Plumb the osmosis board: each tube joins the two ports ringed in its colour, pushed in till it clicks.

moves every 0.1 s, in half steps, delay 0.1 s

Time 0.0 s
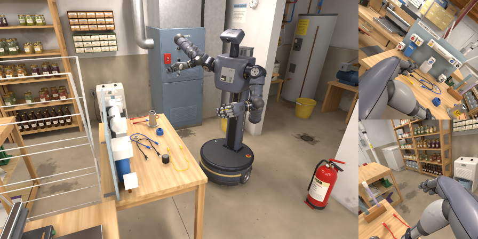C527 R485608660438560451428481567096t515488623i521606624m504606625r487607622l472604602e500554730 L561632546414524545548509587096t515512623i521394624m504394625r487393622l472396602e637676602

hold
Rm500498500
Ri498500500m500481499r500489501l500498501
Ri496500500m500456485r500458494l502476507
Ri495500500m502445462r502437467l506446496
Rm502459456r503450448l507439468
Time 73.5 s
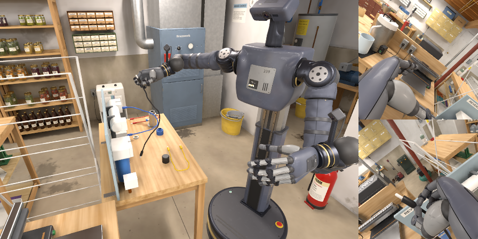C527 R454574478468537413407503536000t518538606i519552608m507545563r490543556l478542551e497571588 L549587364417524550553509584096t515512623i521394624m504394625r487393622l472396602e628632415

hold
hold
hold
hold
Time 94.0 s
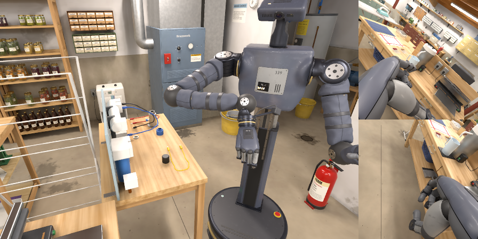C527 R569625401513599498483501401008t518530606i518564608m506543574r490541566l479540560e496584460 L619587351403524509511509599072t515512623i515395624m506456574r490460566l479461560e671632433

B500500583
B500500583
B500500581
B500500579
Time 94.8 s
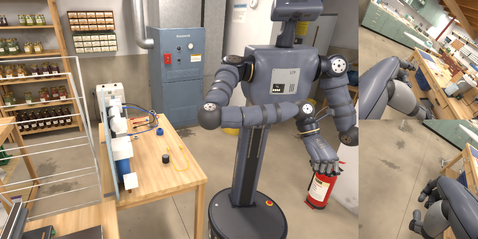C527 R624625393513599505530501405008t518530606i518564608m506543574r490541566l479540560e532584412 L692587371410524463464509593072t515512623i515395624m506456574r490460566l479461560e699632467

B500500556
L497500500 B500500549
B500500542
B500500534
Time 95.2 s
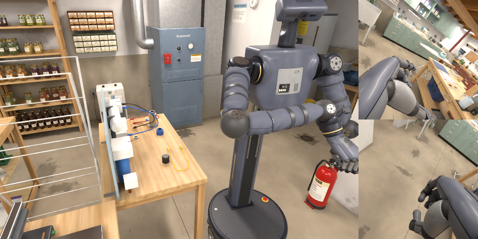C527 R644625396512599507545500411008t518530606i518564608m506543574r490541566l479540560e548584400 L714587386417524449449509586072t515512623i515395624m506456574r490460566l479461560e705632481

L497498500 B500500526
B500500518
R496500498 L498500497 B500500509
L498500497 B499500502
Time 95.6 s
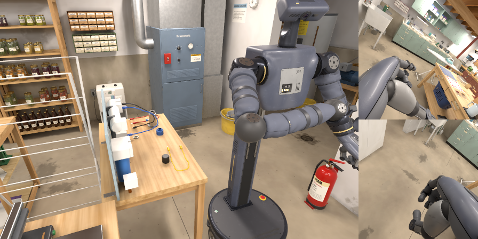C527 R652625398511599507552500414008t518530606i518564608m506543574r490541566l479540560e554584397 L722587394421524443443509582072t515512623i515395624m506456574r490460566l479461560e706632486

B495500499
B490500499
B484500499
B479500500
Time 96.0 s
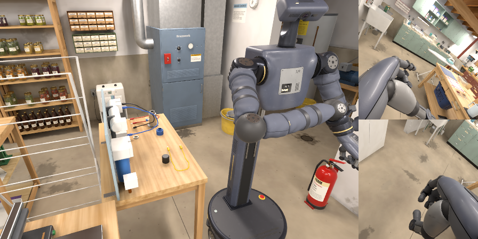C527 R650626400511599508552501414008t518530606i518564608m506543574r490541566l479540560e553584401 L721587395421524443443509582072t515512623i515395624m506456574r490460566l479461560e705632490

B474500500
B469500500
B465500499
B460500499
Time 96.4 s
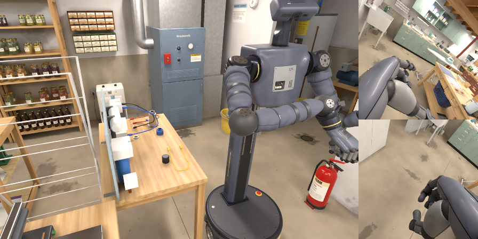C527 R647625412511599508552501414008t518530606i518564608m506543574r490541566l479540560e548584413 L717587407421524443443509582072t515512623i515395624m506456574r490460566l479461560e701632502

R500498503 B456500499
B452500500
B448500500
B444500500
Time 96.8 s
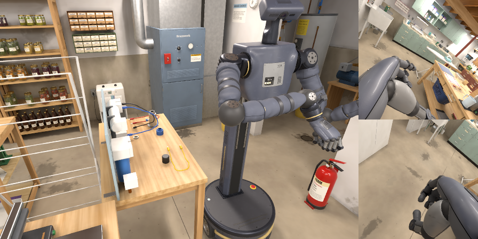C527 R640625431511599507552501414008t518530606i518564608m506543574r490541566l479540560e542584433 L711587426421524443444509582072t515512623i515395624m506456574r490460566l479461560e694632522

B441500499
B438500499
B435500499
B433500499
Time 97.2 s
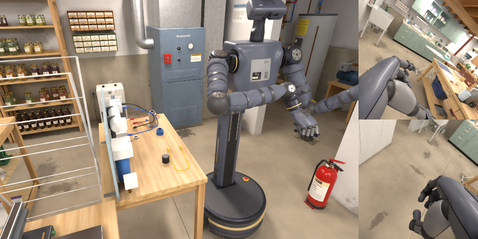C527 R632625456511599507551501414008t518530606i518564608m506543574r490541566l479540560e533584459 L702587451421524443444509582072t515512623i515395624m506456574r490460566l479461560e686632547

B431500499
B429500500
B427500500
B426500499
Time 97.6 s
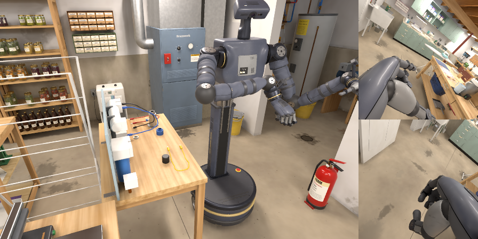C527 R622625485511599507551500414008t518530606i518564608m506543574r490541566l479540560e523584488 L693587480421524443444509582072t515512623i515395624m506456574r490460566l479461560e676632576

B426500499
B426500499
B426500499
B426500499
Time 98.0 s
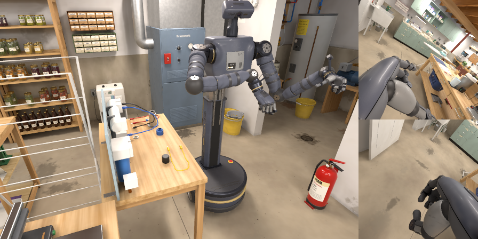C527 R612625516511599507551500414008t518530606i518564608m506543574r490541566l479540560e513584519 L682587511421524444444509582072t515512623i515395624m506456574r490460566l479461560e666632607

B427500499
B428500500
B430500500
B431500499
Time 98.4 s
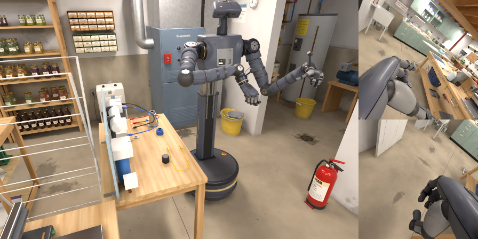C527 R602625547511599507551500414008t518530606i518564608m506543574r490541566l479540560e503584550 L672587541421524444444509582072t515512623i515395624m506456574r490460566l479461560e656632637

B434500499
B436500499
B439500500
B442500500
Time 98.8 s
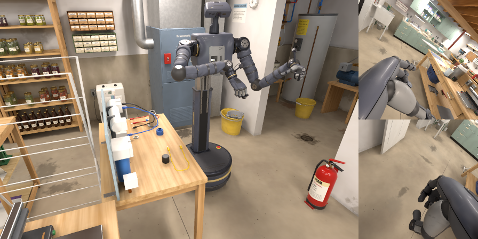C527 R593625574511599507551500414008t518530606i518564608m506543574r490541566l479540560e494584577 L663587568421524444444509583072t515512623i515395624m506456574r490460566l479461560e648632664

B446500500
B450500499
B454500499
B458500499
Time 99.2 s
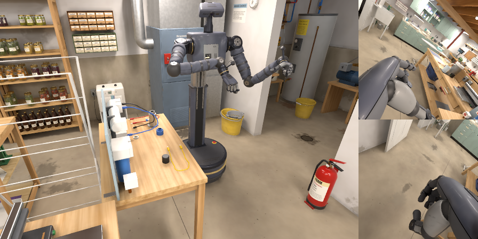C527 R586625596511599507551500414008t518530606i518564608m506543574r490541566l479540560e488584598 L656586590421524444444509583072t515512623i515395624m506456574r490460566l479461560e641632685

B462500500
B466500500
B471500500
B477500500
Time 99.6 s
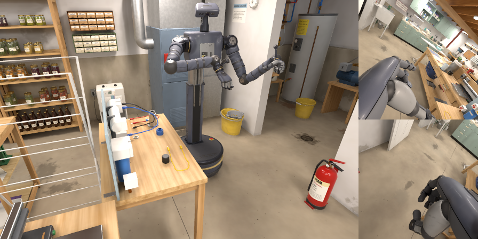C527 R581625611512599507551500414008t518530606i518564608m506543574r490541566l479540560e483584612 L651586605421524444444509583072t515512623i515395624m506456574r490460566l479461560e636632699

B482500500
B486500500
B491500500
hold
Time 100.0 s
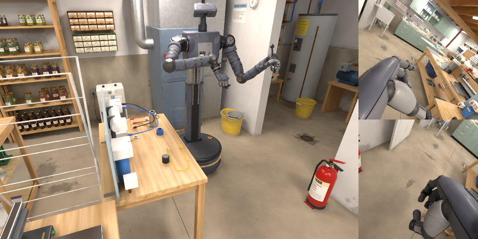C527 R579625618511599507551500414008t518530606i518564608m506543574r490541566l479540560e481584619 L649587612421524444445509583072t515512623i515395624m506456574r490460566l479461560e634632705

B500500497
B501500492
B500500486
B500500480
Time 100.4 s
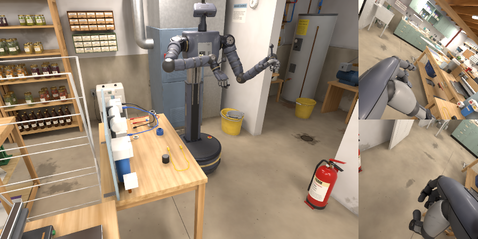C527 R577625618511599507549501413008t518530606i518564608m506543574r490541566l479540560e479584620 L647587611420524445446509584072t515512623i515395624m506456574r490460566l479461560e634632703

R497498502 B500500474
L497498500 B500500468
B500500463
B500500458
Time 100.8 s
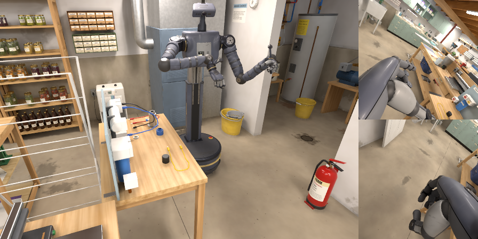C527 R567625616512599506542500409008t518530606i518564608m506543574r490541566l479540560e469584626 L636587602415524452453509588072t515512623i515395624m506456574r490460566l479461560e631632695

B500500454
B500500449
B500500444
R497500500 L497500500 B500500439
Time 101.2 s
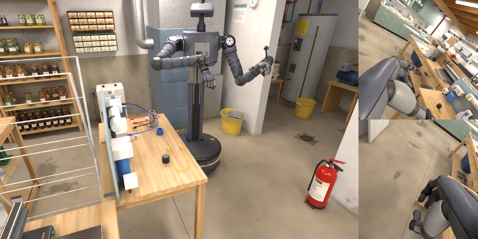C527 R550625613513599504528500404008t518530606i518564608m506543574r490541566l479540560e453584639 L617587590409524465466509594072t515512623i515395624m506456574r490460566l479461560e624632682

B500500436
B500500432
B500500429
B500500426
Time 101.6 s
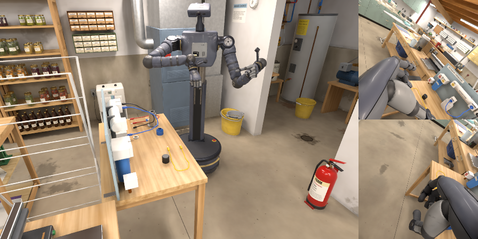C527 R526625614513599502508500400008t518530606i518564608m506543574r490541566l479540560e436584659 L587587578404524484486509599072t515512623i515395624m506456574r490460566l479461560e613632666

B500500423
B500500420
R498500501 L498500501 B500500418
B500500417
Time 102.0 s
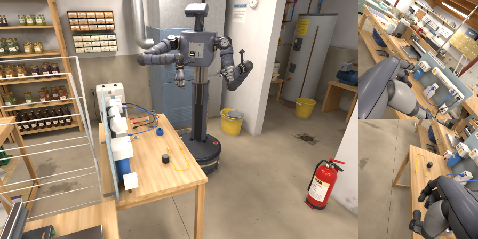C527 R499625621513599498485500401008t518530606i518564608m506543574r490541566l479540560e422584686 L550587571403524507509509599072t515512623i515395624m506456574r490460566l479461560e595632651

B500500416
B500500415
B500500414
B500500414
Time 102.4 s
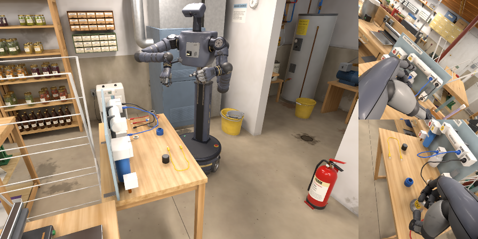C527 R473625635513599495460500408008t518530606i518564608m506543574r490541566l479540560e415584719 L509587575408524531534509593072t515512623i515395624m506456574r490460566l479461560e573632640

B500500415
B500500416
B500500417
B500500418
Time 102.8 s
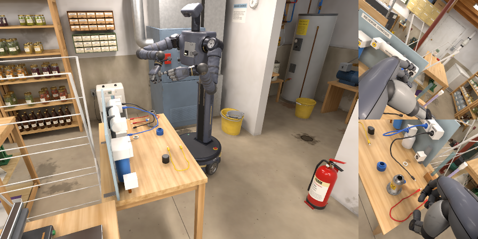C527 R451625656511599492438500422008t518530606i518564608m506543574r490541566l479540560e416584751 L470587588419524554557509582072t515512623i515395624m506456574r490460566l479461560e549632635

B500500420
B500500423
B500500426
B500500429
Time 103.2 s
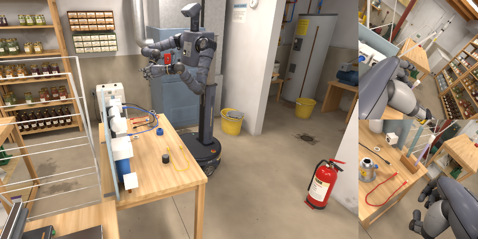C527 R436625680509599490421500439008t518530606i518564608m506543574r490541566l479540560e425584780 L439587610434524572575509566072t515512623i515395624m506456574r490460566l479461560e527632636

B500500432
B500500435
B500500439
R502500499 L502498499 B500500444
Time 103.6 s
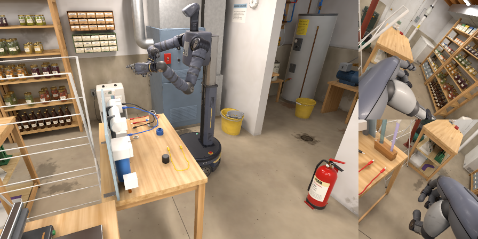C527 R428625703506599488410500456008t518530606i518564608m506543574r490541566l479540560e437584802 L416587633450524583587509549072t515512623i515395624m506456574r490460566l479461560e508632641

B500500449
B500500454
L502500499 B500500459
B500500464
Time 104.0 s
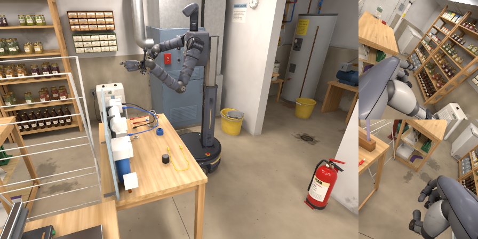C527 R425625720504599487405500470008t518530606i518564608m506543574r490541566l479540560e449584817 L403587653463524590593509535072t515512623i515395624m506456574r490460566l479461560e496632647

L502500499 B500500469
B500500475
R500498497 B500500480
L500500497 B500500486
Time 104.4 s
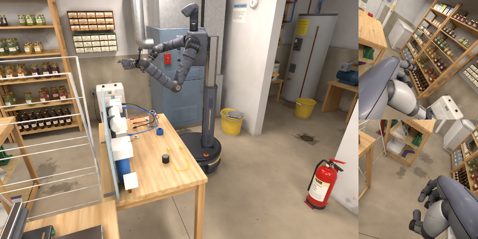C527 R425625731503599487402500479008t518530606i518564608m506543574r490541566l479540560e456584824 L397587666472524593596509527072t515512623i515395624m506456574r490460566l479461560e489632651

L502500496 B500500492
hold
hold
hold
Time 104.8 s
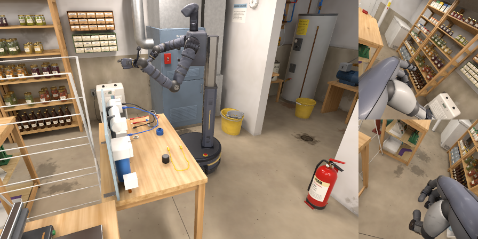C527 R425625733503599487402500481008t518530606i518564608m506543574r490541566l479540560e457584825 L396587668473524593596509525072t515512623i515395624m506456574r490460566l479461560e488632651

hold
hold
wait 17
L502508493492498499500t500495502i500510502
L506516482479494496500t500488501i500517498
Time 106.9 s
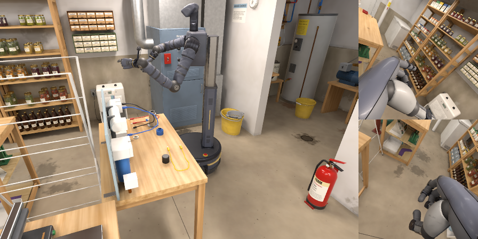C527 R425625733503599487402500481008t518530606i518564608m506543574r490541566l479540560e457584825 L396587668473524593596509525071t515512623i515395624m506456574r490460566l479461560e489632651

L514530466465490491500i500516497
L521544453453486489500t500489499i500513488
L528556438446482483500t500490494i501512485
L531564430447480478500t500488487i501510488
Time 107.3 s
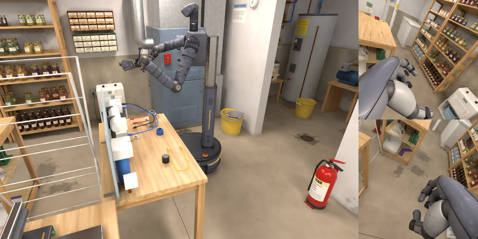C527 R425625733503599487402500481008t518530606i518564608m506543574r490541566l479540560e457584825 L399596659468552580595511531046t515498624i515418617m506456574r490460566l479461560e495630640

L534572423452476474500t500489484i501509494
L536576419456472473500t501489488i501509499
L539580416465468471500t501488494i501511500e550500476
L541582412473464473500t501490498i500505500e547504489
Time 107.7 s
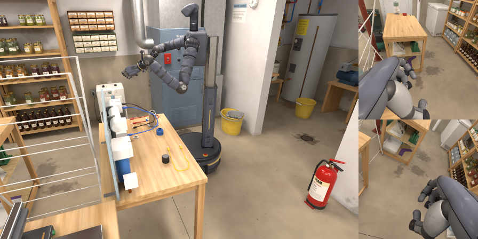C527 R425625733503599487402500481008t518530606i518564608m506543574r490541566l479540560e457584825 L407613641469581550589506546024t516483608i517430608m506456574r490460566l479461560e506628631

L543582413480462475500t501490499i501504499
L546582413484460477500i500502500
L549582413487458477500t500501500i501505499l500500499
L552582414487458477500t500494496i502513494m500500498r500500498l500500498
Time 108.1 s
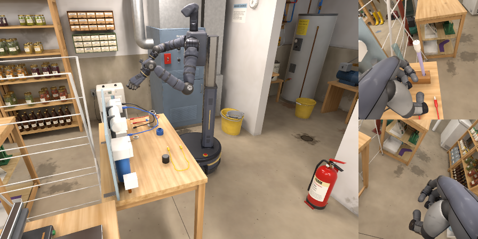C527 R425625733503599487402500481008t518530606i518564608m506543574r490541566l479540560e457584825 L416631621473592529572499569010t517471606i518436608m506457574r490460566l479461560e517630631

L554580417483460475500t500499500i500501500m500499500r499500500l500501500
L557580420480464475500t500498500i500499501m500500501
L555578424477470474500i499493503m500500501r500500501l500500501
L554578430476474473500t500500501
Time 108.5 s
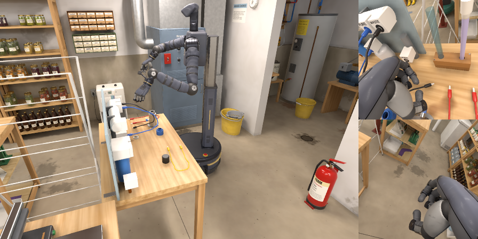C527 R425625733503599487402500481008t518530606i518564608m506543574r490541566l479540560e457584825 L429649602485598511549498587007t517470606i518439607m506456574r490460566l478461560e524631631

L547572440479480473500
L537566453482486476500
L525558467486490483500e502496496
L518550478492494486500
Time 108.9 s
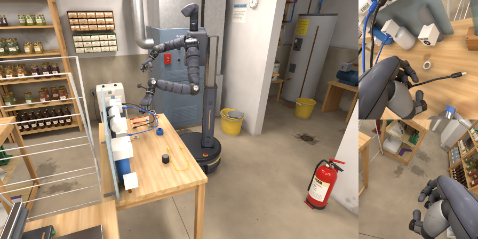C527 R425625733503599487402500481008t518530606i518564608m506543574r490541566l479540560e457584825 L439665589503600495537504593008t517469607i518436608m506456574r490460566l478461560e525630631

L510534487495496491500
R501500502 L503522495
L502510499
hold
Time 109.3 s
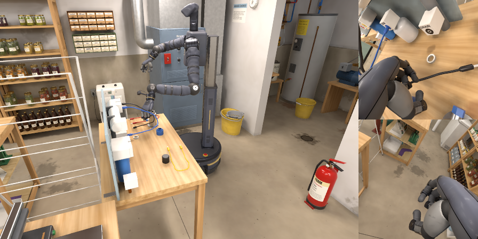C527 R425625733503599487402500481008t518530606i518564608m506543574r490541566l479540560e457584825 L441671586508599492535504594008t517469607i518436608m506456574r490460566l478461560e525630631

hold
R500500500 L491504502500502500500
L480512503500506500500
L464522506501510502500
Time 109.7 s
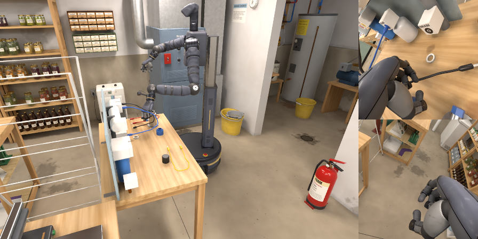C527 R425625733503599487402500481008t518530606i518564608m506543574r490541566l479540560e457584825 L440672586508599492536504593008t517469607i518436608m506456574r490460566l478461560e524631631

L449528507501514504500
L443532509501516504500
L443534509501516504500
L451536505502514503500
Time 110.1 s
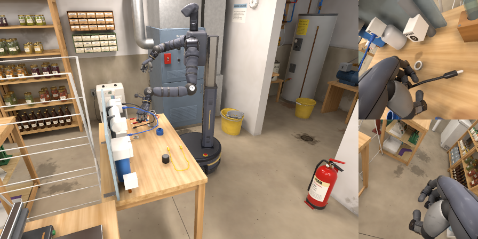C527 R425625733503599487402500481008t518530606i518564608m506543574r490541566l479540560e457584825 L429679588505600492546504589008t517469607i518436608m506456574r490460566l478461560e516631632

L462536504501510502500
L478532502500506503500
L490528500
L497520500
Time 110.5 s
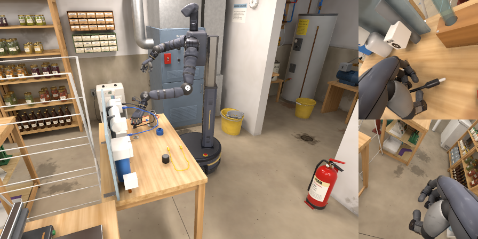C527 R425625733503599487402500481008t518530606i518564608m506543574r490541566l479540560e457584825 L422686588503600493551505586008t517469607i518436608m506456574r490460566l478461560e511631634

L500512500
hold
hold
hold
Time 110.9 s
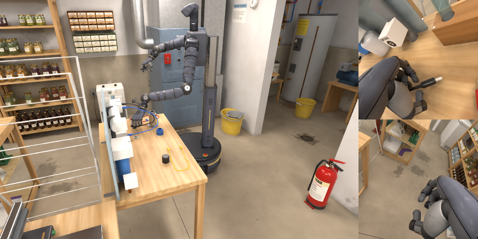C527 R425625733503599487402500481008t518530606i518564608m506543574r490541566l479540560e457584825 L421689588503600493551505586008t517469607i518436608m506456574r490460566l478461560e511631634

Lt500495500i500505500
hold
L498500501i500505500
Li501505500
L500500500i500505500
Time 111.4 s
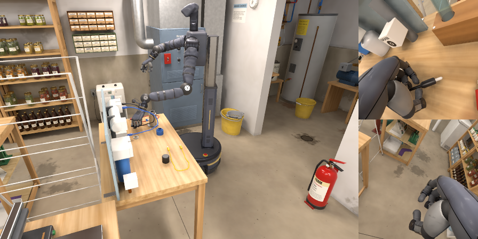C527 R425625733503599487402500481008t518530606i518564608m506543574r490541566l479540560e457584825 L421689589503600493551505586001t517465607i518441608m506457574r490460566l478461560e511631634

Lt500499500i500505500
Lt500498500i500505500
Lt500496500i501505499
Li501506498
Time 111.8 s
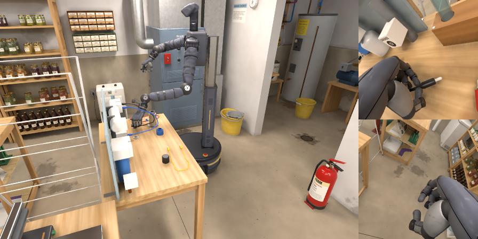C527 R425625733503599487402500481008t518530606i518564608m506543574r490541566l479540560e457584825 L421689588503600493551505586000t517464607i519446609m506457574r490460566l478461560e511631634

Lt500494499i500501499
Lt501494496i501506496l501500499
Lt502487492i503513491m500500497r500500497l501500497
hold
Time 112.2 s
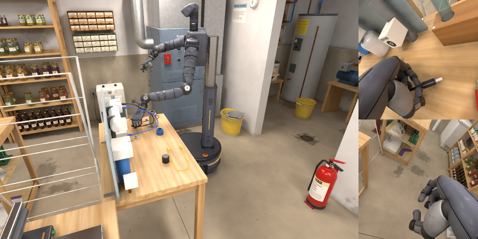C527 R425625733503599487402500481008t518530606i518564608m506543574r490541566l479540560e457584825 L421689588503600493551505586000t517462607i519446609m506457574r490460566l479461559e511631634

Lt502489493i503512492m500500497r500500497l501500497
Lt501489493m500500497r500500497l501500497
Lm500500497
Lm500500497r500500497l500500498
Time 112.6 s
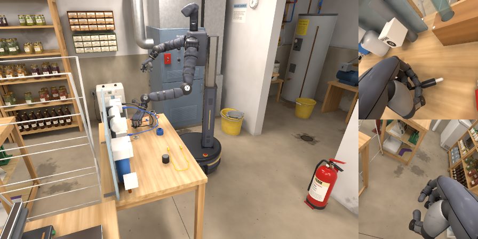C527 R425625733503599487402500481008t518530606i518564608m506543574r490541566l479540560e457584825 L421689588503600493551505586000t518462607i519447608m507456570r490460562l479461555e511631634

Lt502488493i503513492m500500497r500500497l500500498
Lm500500497l500500498
Lt502487492m500500497r500499498l500499498
Li503514491m500500497
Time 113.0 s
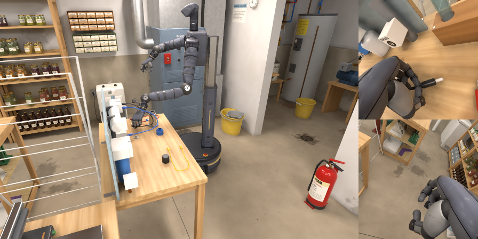C527 R425625733503599487402500481008t518530606i518564608m506543574r490541566l479540560e457584825 L421689588503600493551505586000t518462607i519447608m507456566r490460558l479461553e511631634

Lm500499498r500499498
L501494502m500499498r499499499l500499499
L501486502
L502472496501496504500r499499499l500499499
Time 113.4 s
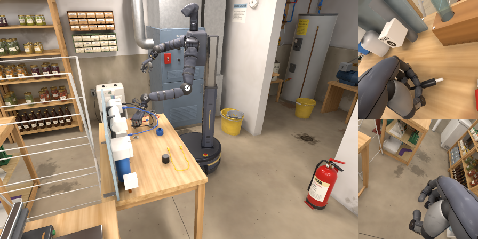C527 R425625733503599487402500481008t518530606i518564608m506543574r490541566l479540560e457584825 L421688589503600493551505586000t518462607i519447609m507455563r490459557l478459551e511631634

L504458489503488510500r500498499
L505454481506478521500
L508462471509466531500e518508506
L507474464510456538500e511512517
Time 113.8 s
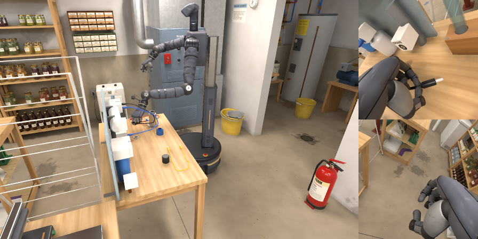C527 R425625733503599487402500481008t518530606i518564608m506543574r490541566l479540560e457584825 L422679586492600496540507592000t518462607i519447608m507455563r490457556l478459551e514632634

L508486458510450538500
L511498453511448534500
L515504448509446528500
L517506446509446521500
